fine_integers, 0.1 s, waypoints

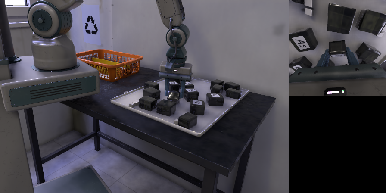R 422 -246 52, 11 9 -99, -61 80 0, 45. Base. Camera -158 -853 379, 54 75 -38, 82 -58 3
42208,-24589,5175,-9619,28480,711,4548,0,0,0

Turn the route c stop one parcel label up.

41737,-24937,3967,-8395,24852,2310,4149,-6,-1,11
